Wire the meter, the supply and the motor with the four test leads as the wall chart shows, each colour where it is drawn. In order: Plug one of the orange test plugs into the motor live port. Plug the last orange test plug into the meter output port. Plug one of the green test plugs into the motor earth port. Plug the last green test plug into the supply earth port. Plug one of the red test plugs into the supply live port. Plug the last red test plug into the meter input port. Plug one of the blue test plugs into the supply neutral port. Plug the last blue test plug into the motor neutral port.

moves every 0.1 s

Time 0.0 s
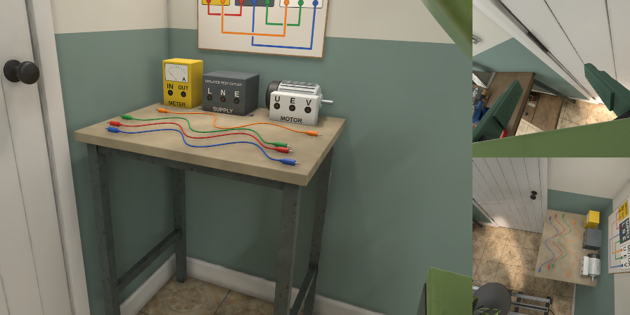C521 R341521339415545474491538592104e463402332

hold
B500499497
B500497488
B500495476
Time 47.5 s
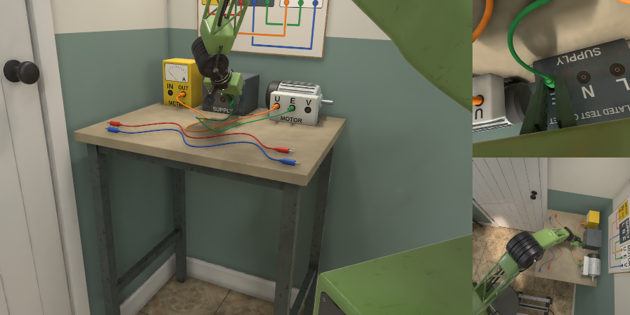C521 R500574569530567568408500540012e517446457

R504500511
R504500512
hold
hold
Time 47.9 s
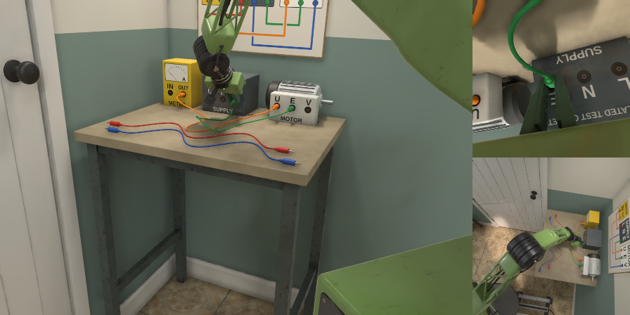C521 R501574570529568567408500540012e518446458

R500500503
R499500499
R499500499
hold
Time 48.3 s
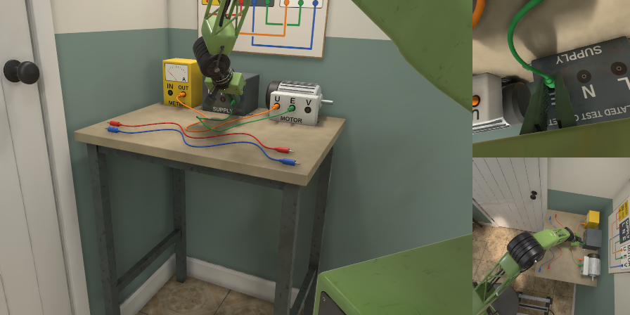C521 R501574570529567568408500540012e518446458

hold
R501500500500501500512
hold
hold
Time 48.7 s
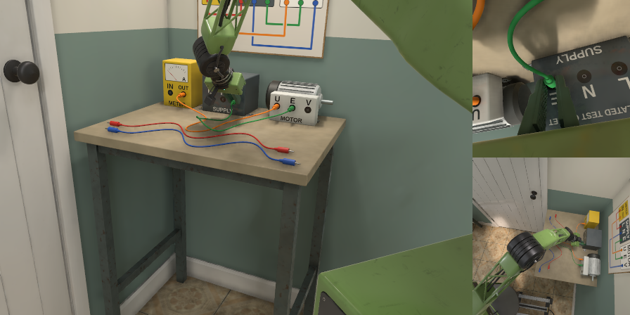C521 R501574570530567568408500540020e518446458

hold
hold
hold
R499491497
R499483493500501499500
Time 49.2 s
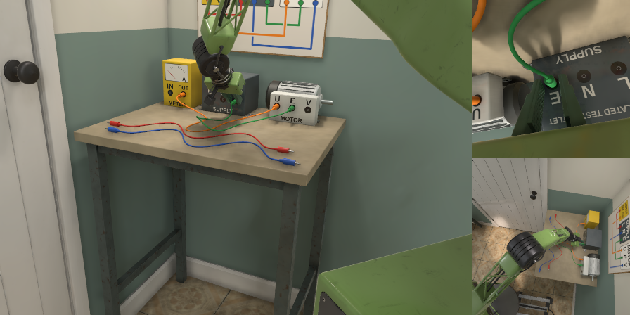C521 R500573570530567568409500540024e518445457

R503479483501506499500
R508482475502512499500
R511487469503515499500
R514492467503518498500
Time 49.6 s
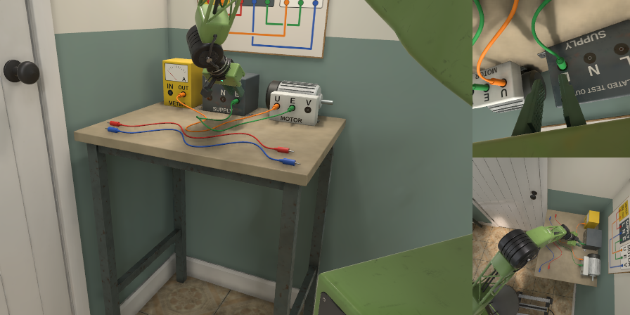C521 R503565560540565565415500553024e515439451

R515495466502519498500
R515497465501519498500
R515498465501519498500
R515500465501520498500
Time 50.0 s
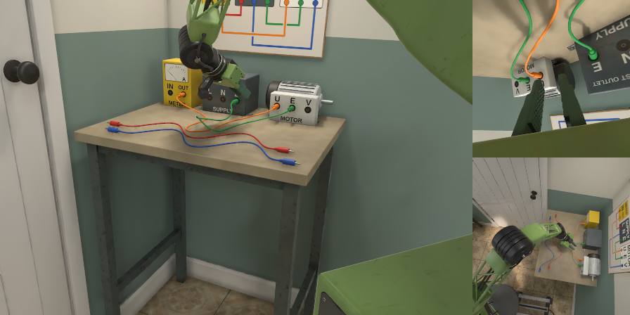C521 R509563545558562553433500574024e511436447

R515500465501520498500
R514500465501519498500
R514502464500519499500
R515503464500520499500
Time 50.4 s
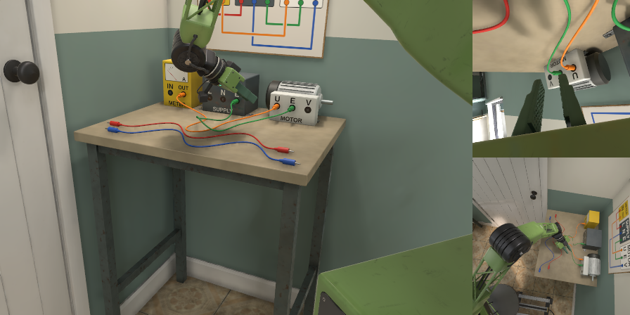C521 R515563529572560535456500590024e509436445

R515503465500520499500
R514504464500519499500
R514505464500519500500
R513506464499520500500
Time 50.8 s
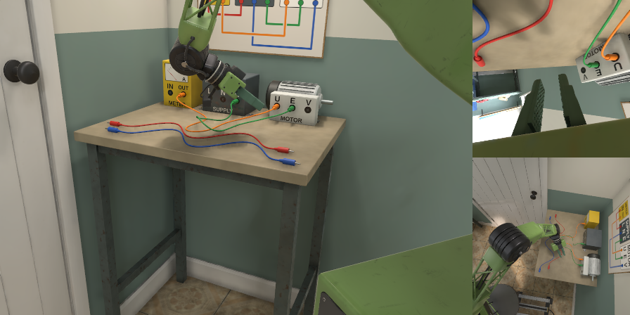C521 R520565514579559514482499598024e509436445

R513507464499520500500
R513508464500520500500
R513508464500520501500
R512508465499519501500
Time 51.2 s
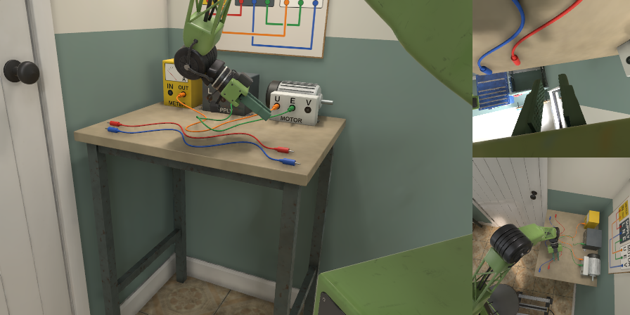C521 R525568498580560491511499599024e510436446

R511509466499518501500
R510509469500517501500
R508507476500513501500
R505504485500509501500
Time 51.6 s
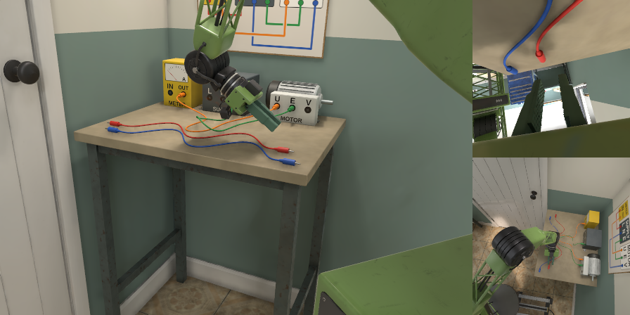C521 R529571485575561473534500594024e514436448

R502502493
hold
hold
hold
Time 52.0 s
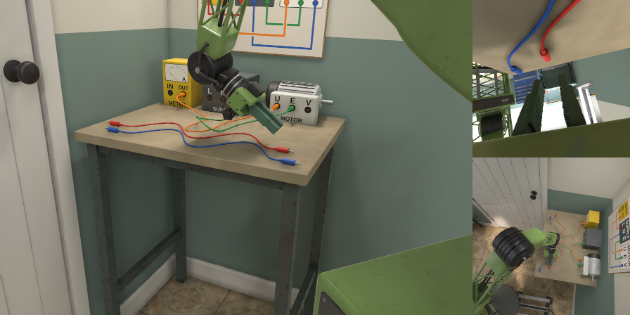C521 R530572483573561471537500593024e514436448

R504508498501500502500
R508516496501500504500
R510521496501500505500
R508523497502500504500
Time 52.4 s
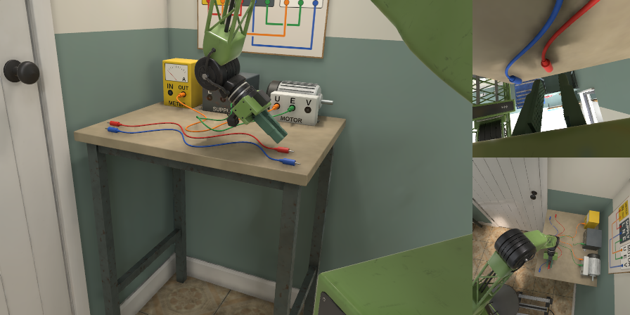C521 R533579482570566472537500593024e516436449

R505520498
R502515499500500501500
R500508500
hold
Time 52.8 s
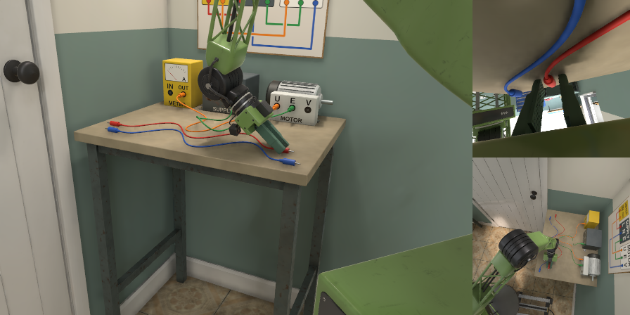C521 R534584481569567472537500593024e516440452

R500500500
R500500500500500500476
hold
hold
hold
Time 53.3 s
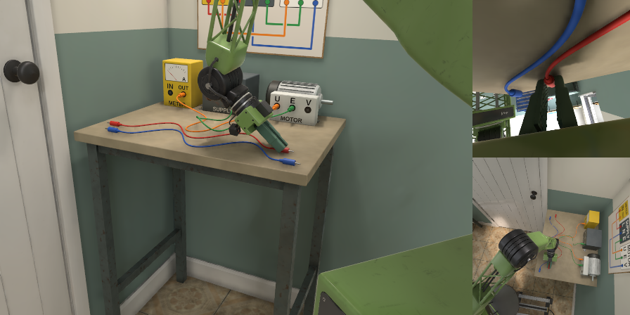C521 R534584481569567472537500593013e516440452

hold
hold
hold
hold
R500491500
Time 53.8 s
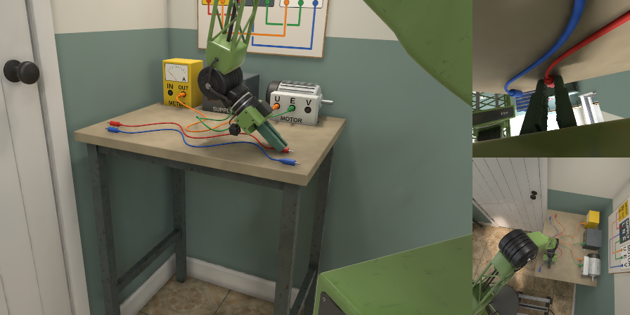C521 R534584481569567472537500593012e516440452

R499482503500499500500
R492477513500494499500
R484478525499488498500
R478481533499484497500
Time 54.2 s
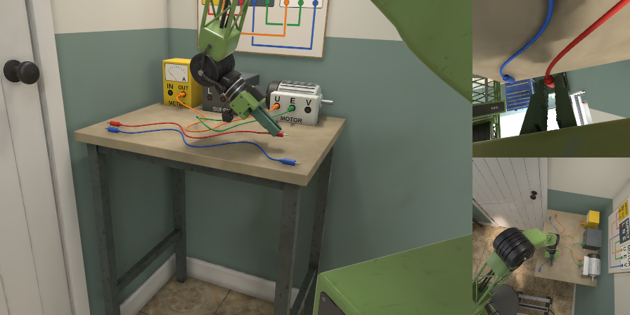C521 R529574489573565480526501597012e515436448

R477484536500482497500
R476489537501481497500
R476490538501480497500
R475491538500480497500
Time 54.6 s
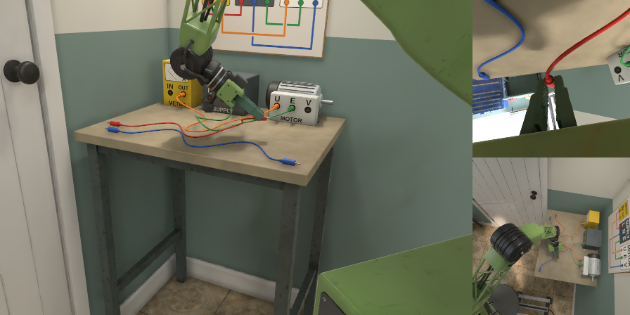C521 R519569505578562501498500600012e509437446

R474492538500481498500
R474493538501481499500
R474493538501481499500
R474494538501481500500
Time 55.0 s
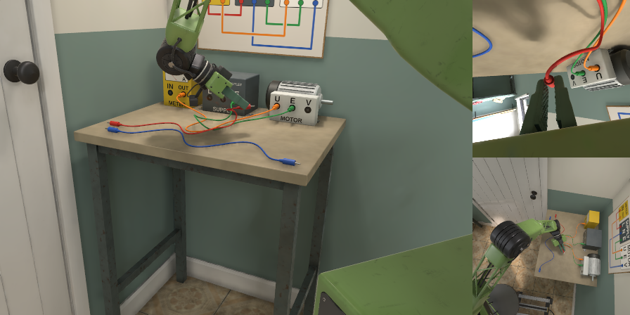C521 R509566522576561522471501596012e504440445

R474495538501480500500
R474496537500480500500
R473497537500481501500
R473499538500481502500
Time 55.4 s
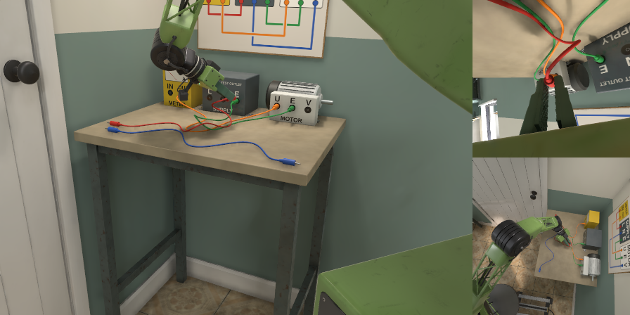C521 R499564537568561540449501586012e502442445

R473499537500480502500
R473500537499480501500
R473500537499481502500
R473502537499481502500
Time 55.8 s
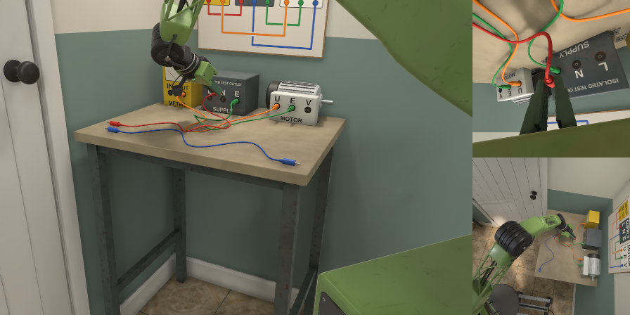C521 R487563555551563558425500566012e502445447

R473502536498481502500
R474503534498481502500
R476503531498483502500
R481503523498487502500
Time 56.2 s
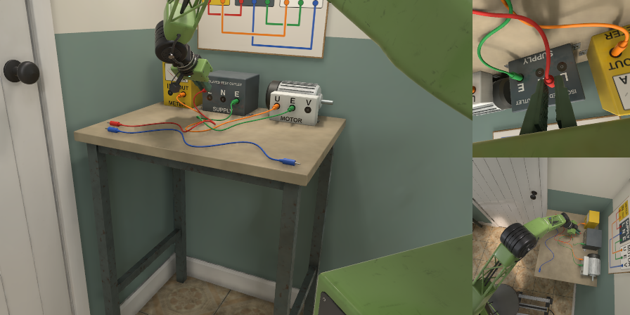C521 R477564570534566567411501545012e503449452

R488502515499492501500
R495501507500496501500
hold
hold
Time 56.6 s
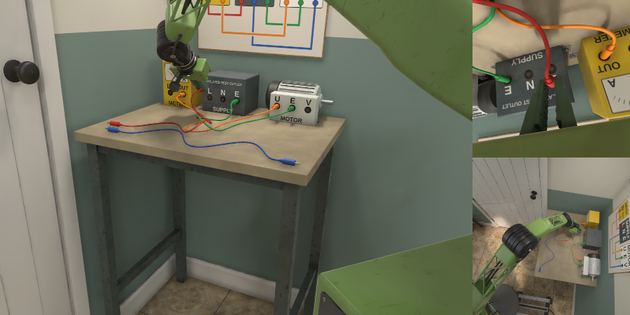C521 R474565572530567568408500540012e504450453

hold
hold
hold
R500509501500499500500
R500517502
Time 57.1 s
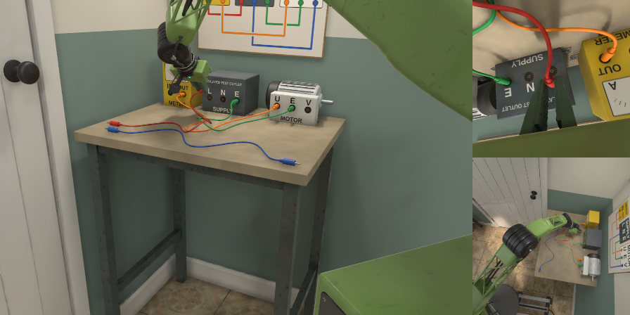C521 R475567573529567568408500540012e504451453

R501522504
R502519506
R503511508
R503504508
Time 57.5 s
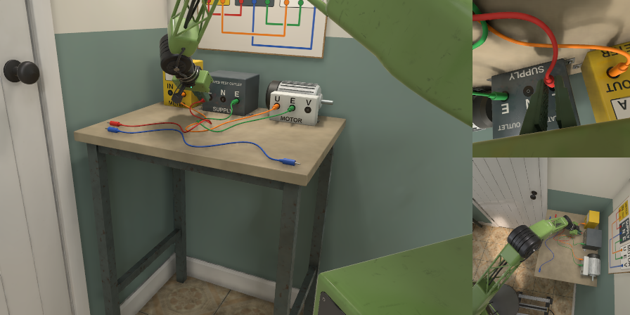C521 R476574575529567568408500540012e504457457

R503500507
R502500506
R502500507
R503499508
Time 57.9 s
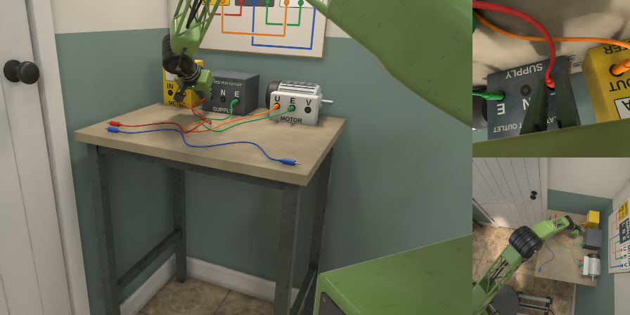C521 R477574578529567568408500540012e504458458

R504500509501499500500
R504500509
R504500510
R504500511
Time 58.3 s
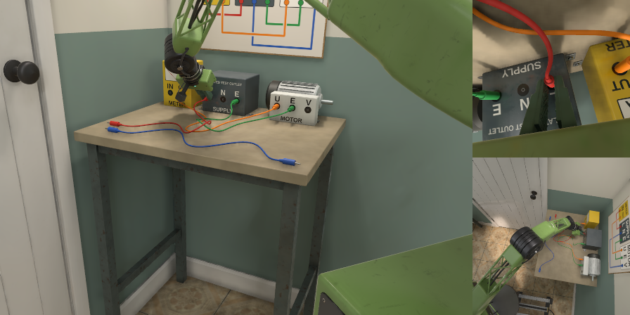C521 R478574580529567568408500539012e505459459

R503500509
hold
hold
R501500503
R499500499
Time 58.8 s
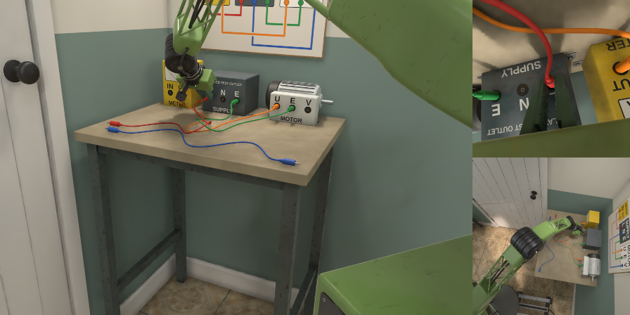C521 R478574580529567568408500539012e506459459

hold
hold
R501500500500500500512
hold
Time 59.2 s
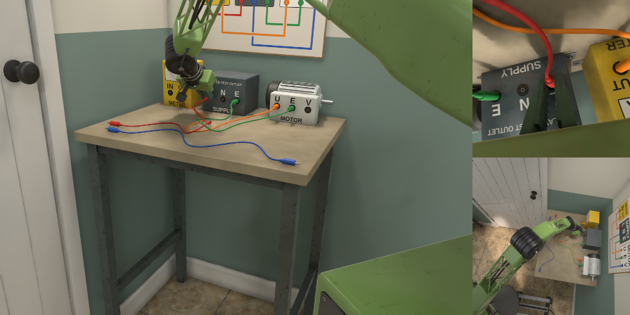C521 R478574580529567569408500539013e506459459

hold
hold
hold
hold
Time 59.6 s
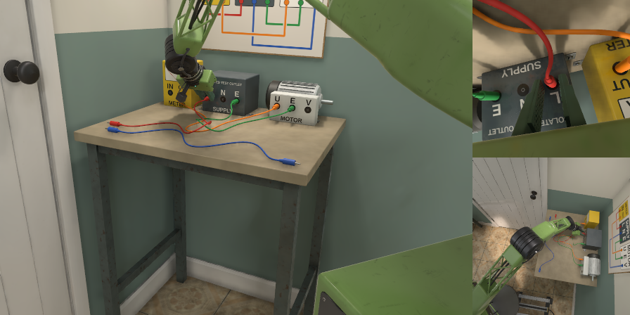C521 R478574580529567569408500539024e506459459

R499492497
R496483494
R489479488501494499500
R482483484502488499500
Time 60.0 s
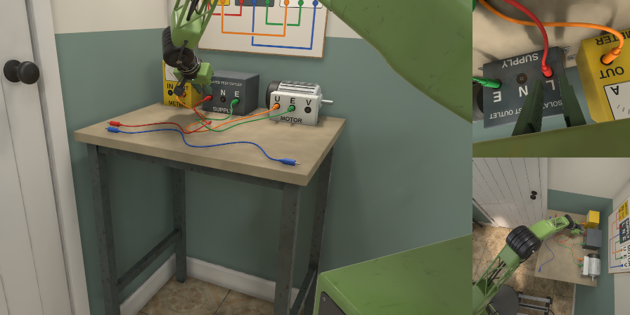C521 R474567576525566571406500533024e505454456

R477488482502484500500
R475492482503482500500
R475496482503481500500
R476497482502481500500
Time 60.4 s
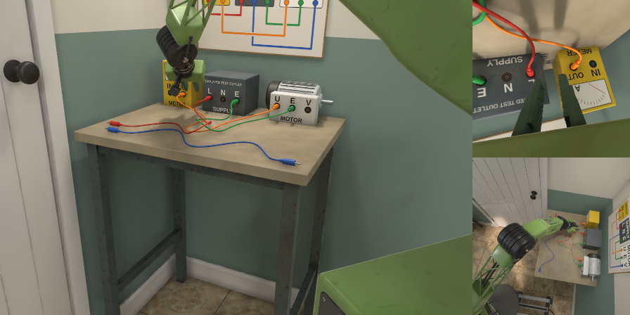C521 R463564569505562578400500506024e505445450

R476498482502482500500
R476499482502482500500
R477499483501482500500
R479500484501483501500
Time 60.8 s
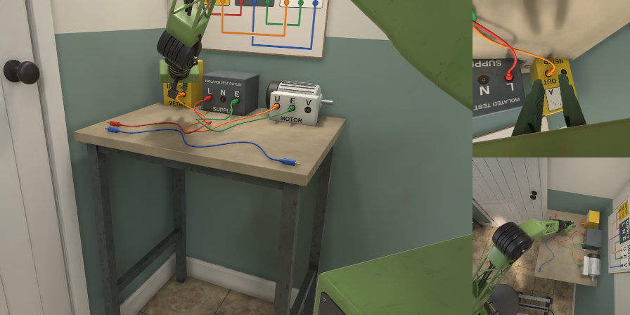C521 R453563562484560578402500480024e506440447

R479501484501485501500
R479502484500485500500
R480501485500485500500
R481502486500485501500
